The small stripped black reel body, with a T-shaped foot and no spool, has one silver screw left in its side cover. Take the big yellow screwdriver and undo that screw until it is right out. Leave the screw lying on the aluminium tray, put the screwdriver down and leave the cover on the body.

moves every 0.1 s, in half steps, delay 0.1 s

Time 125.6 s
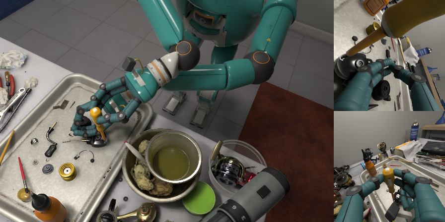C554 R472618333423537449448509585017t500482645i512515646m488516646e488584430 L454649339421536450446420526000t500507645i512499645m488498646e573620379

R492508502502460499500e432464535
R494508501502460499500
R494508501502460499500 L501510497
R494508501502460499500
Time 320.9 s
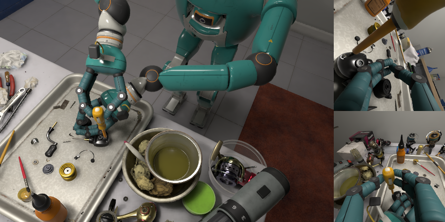C554 R472617333489553416402508518016t500482645i512515645m488515646e454572452 L455649340421536450446420527000t500507645i512499645m488498646e575620378

R504498498498538501500
R504500498500538500500
R504502498500538500500
R504502498500538500500
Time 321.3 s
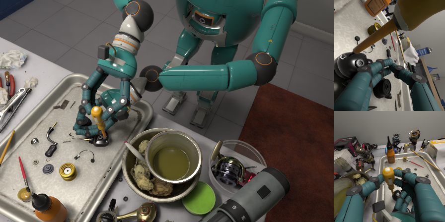C554 R472617333466553422411508545016t500482645i512515645m488515646e462571446 L455649340421536450446420526000t500507645i512499645m488498646e575620378

R504502498500538500500
R504500498500538500500
R503502496500538500500
R503502496500538500500
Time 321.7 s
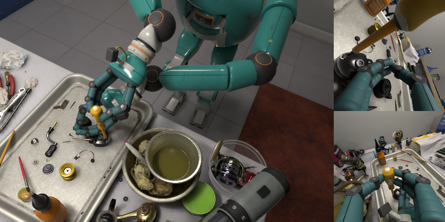C554 R472616333445552435428509568016t500482645i512515645m488515646e473573439 L455649340421536450446420526000t500507645i512499645m488498646e575620378

R504502495500538500500
R505500497501536502500
R504500498501528502500
R502502499500518500500
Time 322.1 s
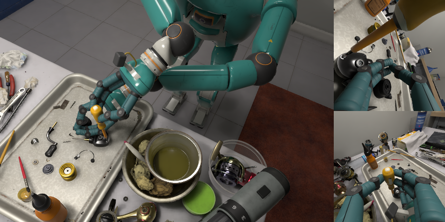C554 R473617333429553453449508586016t500482645i512515645m488515646e488579432 L455649340421536450446420526000t500507645i512499645m488498646e575620378

R500502500498508501500 Lt500499499
hold
hold
R499500498
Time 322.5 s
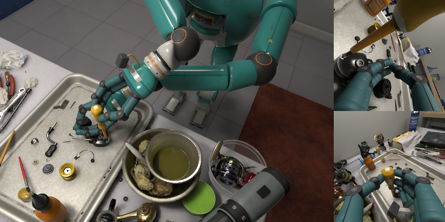C554 R473617333427552456454509588016t500482645i512515645m488515646e493583430 L455649340421536450446420527000t500508644i512500645m488498646e575620378

hold
R498504496502500499500
R498508496
R498508496502500499500
R497506499
